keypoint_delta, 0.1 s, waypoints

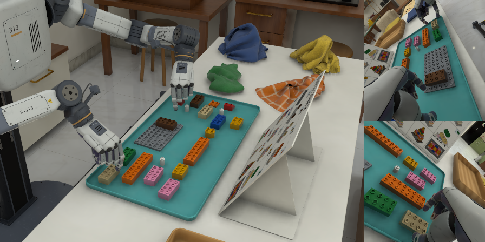R -191 747 965, 0 100 0, 90 0 -43, 30, tips 15 15 125, 15 78 126, 6 44 74, -10 40 66, -22 39 60. L -4 732 1283, -1 100 -2, 11 2 99, 30, tips 15 -16 124, 15 -78 126, 6 -43 74, -10 -40 66, -21 -39 59. Camera 800, 1 53 85, 100 -2 0

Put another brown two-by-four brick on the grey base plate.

R501500500495500501503500497t500500500i500500500m500499500r499500500l500499499 L525500538482499494524500508t501500500i500500500m500500500r500500500l500500500
